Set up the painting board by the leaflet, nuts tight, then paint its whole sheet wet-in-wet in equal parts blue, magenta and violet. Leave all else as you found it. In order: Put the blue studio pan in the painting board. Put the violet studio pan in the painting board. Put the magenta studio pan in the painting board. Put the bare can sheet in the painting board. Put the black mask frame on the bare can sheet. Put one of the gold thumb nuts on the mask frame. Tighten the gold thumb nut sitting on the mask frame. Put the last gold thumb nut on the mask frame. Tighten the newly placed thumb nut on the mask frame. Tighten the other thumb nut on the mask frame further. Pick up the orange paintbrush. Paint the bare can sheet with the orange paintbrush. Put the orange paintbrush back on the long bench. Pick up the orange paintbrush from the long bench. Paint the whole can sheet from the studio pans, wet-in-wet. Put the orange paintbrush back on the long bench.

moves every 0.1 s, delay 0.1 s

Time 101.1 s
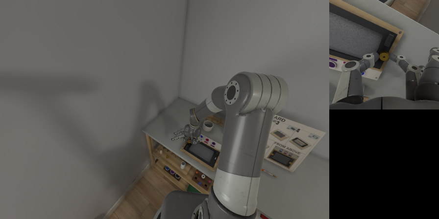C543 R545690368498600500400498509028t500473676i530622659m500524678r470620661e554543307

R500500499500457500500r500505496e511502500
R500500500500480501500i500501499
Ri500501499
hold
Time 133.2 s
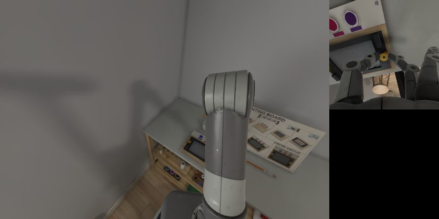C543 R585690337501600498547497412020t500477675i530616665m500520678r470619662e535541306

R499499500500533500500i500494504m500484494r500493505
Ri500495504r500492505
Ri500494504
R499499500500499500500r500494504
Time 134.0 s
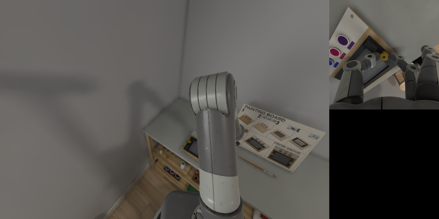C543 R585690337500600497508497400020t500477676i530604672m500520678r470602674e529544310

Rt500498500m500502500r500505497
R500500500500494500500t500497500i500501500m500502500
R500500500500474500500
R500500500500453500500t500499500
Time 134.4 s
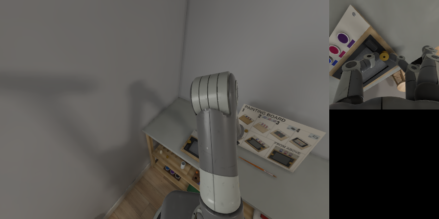C543 R585690337501600497526497404026t500474676i530607671m500523679r470606671e531543308

R501499500500444501500
R501499500500443501500
R501500500501443500500
R500500500501443500500i500508494m500501499r500508495
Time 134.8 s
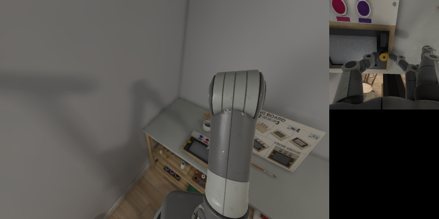C543 R585690337502600499586498448027t500474676i530606671m500524679r470606671e539539304

R500499500500443501500i500509494r500513491
R500499500500447501500i500509493r500512491
R500500500500468500500i500509493
R500500500500490500500i500507494r500504496
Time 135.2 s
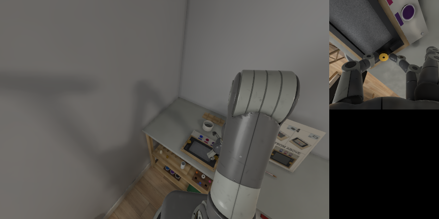C543 R585689338502600501596498526027t500474676i530615665m500524678r470618663e547537299

R499500500500499500500
R500500500i500503497r500503498
R500500500500505500500t500504500i500504496m500496500r500504497
R500500500500525500500t500505500i500504497
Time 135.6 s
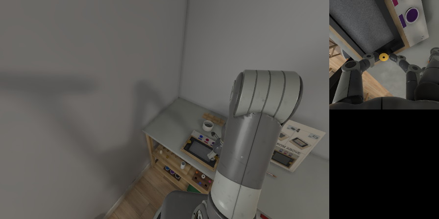C543 R585689338502600501596498529027t500474676i530621660m500525678r470623659e548537298

R500500500500547500500m500496500r500501499
R500500500500556500500t500499500m500496500
R500500500500557500500t500503499i500499501m500496499
R500500500500557500500t500506498i500496503m500491497r500499501
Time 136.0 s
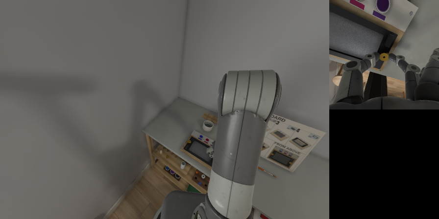C543 R585689337502600499592498460023t500475676i530625657m500522678r470622659e543538301

R500500500499558500500t500511496i500492507m500486494r500495504
R499500500499558500500i500492506r500491507
R499500500500553499500t500510497i500492506m500485495r500491507
R499500500500532499500i500492506r500492506
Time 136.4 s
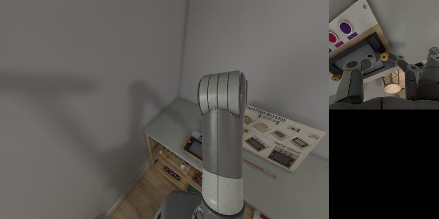C543 R585689337500600498527498404020t500477675i530617663m500521678r470616664e533542307

Ri500492505r500492505
R500500500500501500500i500492505r500493504
Ri500492505r500494504
Rt500507498m500489496r500496502
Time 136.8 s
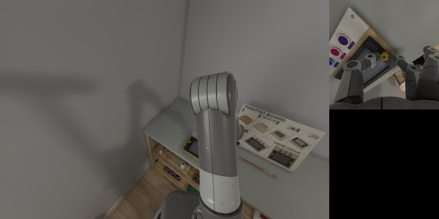C543 R585690337500600498508498400020t500477676i530607670m500521678r470606671e529544309

Rt500502499i500501500m500496499r500501500
R499500500500499500500t500499500i500505497m500501500r500503498
R499500500500498500500t500498500m500502500
R500500500500494500500t500497500m500502500
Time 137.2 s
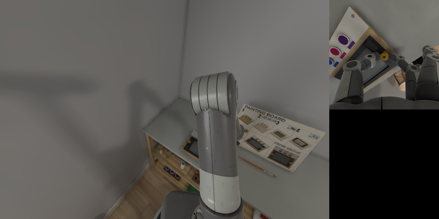C543 R585689337500600498509498400023t500476676i530608670m500523678r470607671e529544309

R500500499500474500500t500498500i500501499
R501500499500454500500
R501499500500445501500t500499500i500505496r500506496
R500499500500443501500i500509493r500511492
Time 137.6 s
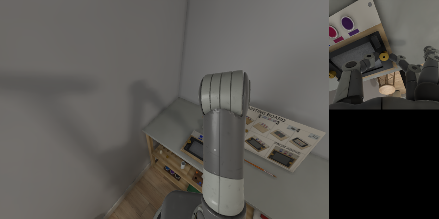C543 R585690337501600498555498417026t500474676i530610668m500524678r470608670e534541307

R500500500500443500500
R500500500500443500500i500508494r500509493
R500500500500443500500i500506495r500507495
R500500500500448501500i500505496r500505495
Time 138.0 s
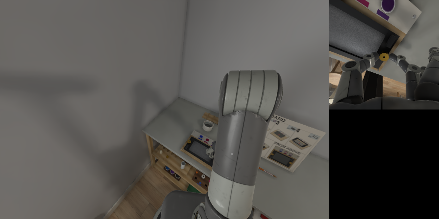C543 R585690337502600500600498502027t500474676i530620660m500524678r470621660e545537300

R500500500500468501500i500504497r500503497
Rr500502498
Rr500505496
hold
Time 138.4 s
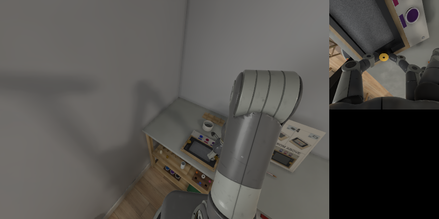C543 R585690337502600500595498530027t500474676i530625657m500524678r470621661e548537298

R500500500500504500500t500504500m500496500r500503497
R500500500500525500500t500505500m500495500
R500500500500547500500t500505500m500495500
R500499500500556500500t500501500m500499500
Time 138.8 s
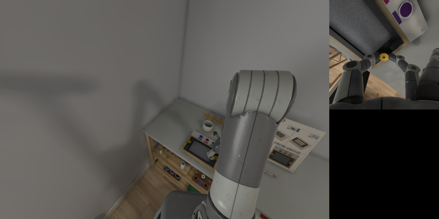C543 R585690337502600500600498504023t500476676i530625657m500522679r470624657e547537299

R500500500500557499500t500504498i500498501m500493497r500498502
R500500500500558499500t500508497i500495505m500487495r500493506
R500500500500558500500t500510496i500493506m500484494
R500500500500557500500i500492506r500492506
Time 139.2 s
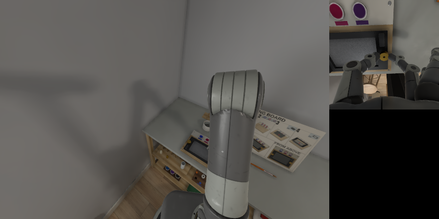C543 R585689337501600499566498424021t500477676i530622660m500521678r470621660e538540304

R499499500499553500500i500492506r500492506
R499499500500532500500i500492506r500492506
R500500500500511500500i500492505r500492505
Rt500509497i500492505r500492505
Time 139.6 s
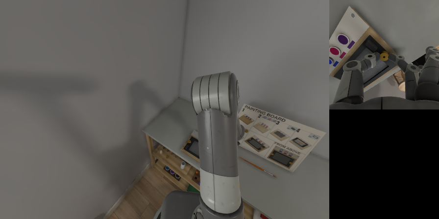C543 R585690337500600498508498400020t500477676i530611668m500520678r470610668e530544310

R499499500i500492505r500492505
Rt500507498m500488496r500495503
R499499500500499500500t500502499i500501500m500496499r500501499
Rt500499500i500504497m500501500r500505497
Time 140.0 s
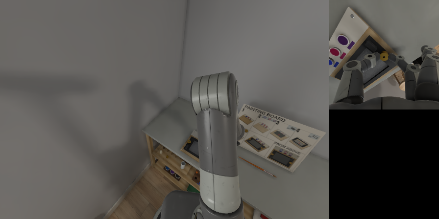C543 R585690337500600498509498400021t500477676i530604672m500521678r470603672e530544309

R499499500500498500500t500498500m500502500r500505497
R500500500500493500500t500497500m500502500
R500500500500474500500i500502499
R501500500500454500500t500499500
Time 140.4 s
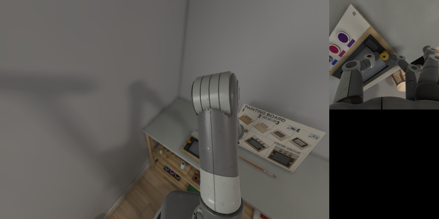C543 R585689337500600497519497402025t500475676i530608669m500523679r470608669e530543309

R501500500501445500500i500504498m500501500r500504497
R500500500501443500500
R500499500500443500500
R500499500500443500500i500506495r500507495
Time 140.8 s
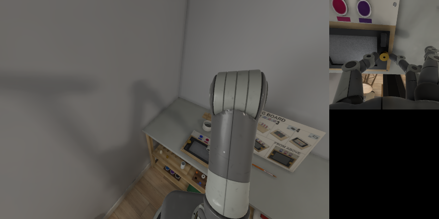C543 R585689337502600499591498458027t500474676i530612667m500524679r470612667e541538302

R500500500500443501500i500509493r500509493
R500500500500448501500i500510492r500510493
R501500500500468500500i500508494r500507494
R500500500500489500500r500504497
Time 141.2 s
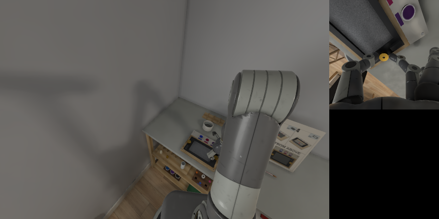C543 R585689338502600501596498526027t500474676i530621660m500524679r470622659e547537299

Rr500501499
Ri500501499r500504496
R500500499500505500500t500504500m500495499r500503497
R500500499500525500500t500505500m500494499r500502498
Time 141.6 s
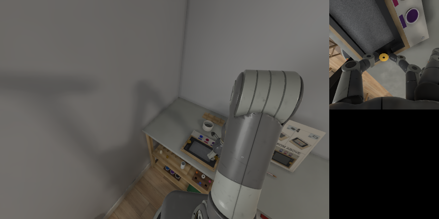C543 R585689338502600501596498528026t500474676i530624658m500524678r470622659e548537298

R500500500500547500500t500505500m500494500
R500500501500557500500t500501500m500499500
R500500500500558500500t500504498i500498502m500493497r500501499
R500500500499558500500t500508497i500493506m500487495r500498502
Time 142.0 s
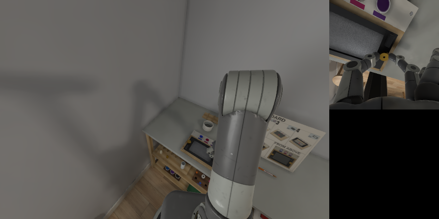C543 R585689337501600499592498460022t500476676i530624657m500522679r470622660e543538301

R500500500499557500500t500510496m500485494r500493505
R499500500500557499500i500492506r500492506
R499500500500553499500i500492506m500485495r500492506
R499499500500533500500i500492506r500496502
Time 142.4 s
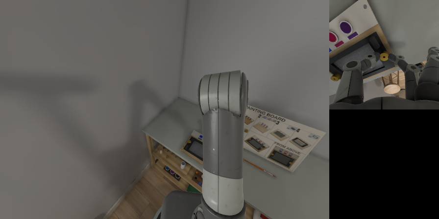C543 R585690337501600498528498404020t500477676i530616664m500521678r470611668e533542307

R499499500500511500500i500492505r500499500
Ri500492505
Ri500492505r500503498
Rt500507498i500495503m500488496
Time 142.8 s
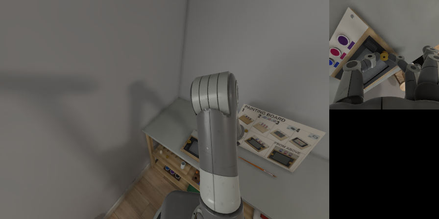C543 R585690337500600498508498400020t500477675i530605671m500521678r470603673e530544309

Rt500502499i500501499m500496499r500502499
R499500500500498500500t500499500i500505497m500501500r500501500
R499500500500497500500t500498500i500505497m500502500
R500500500500493500500t500497500m500502500
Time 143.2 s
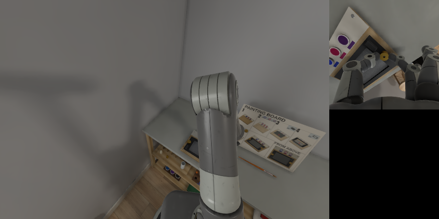C543 R585690337500600498509498400023t500476676i530607670m500522678r470604673e530544309

R500500500500474500500t500498500
R501500500500453500500t500499500i500502498m500501500r500503498
R501499500500444500500i500505497r500505497
R500499500500443501500
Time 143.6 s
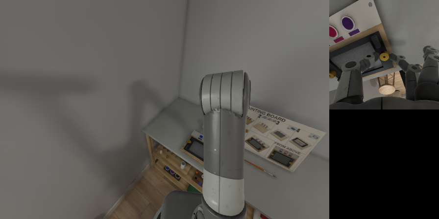C543 R585690337502600498556498417027t500474676i530609669m500524679r470605672e534541307

R500500500500443501500i500504497r500505496
R500500500500444500500i500507495r500509493
R500500500500444500500t500499500i500509493r500510492
R500499500500447501500i500508494r500511491
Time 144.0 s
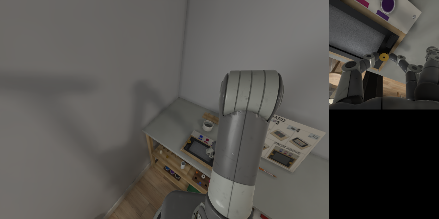C543 R585690338502600500599498490027t500474676i530617664m500524679r470613666e543538301

R500499500500468501500i500504496r500508494
R500500500500490500500i500503497r500506495
R499500500500499500500
R500500500
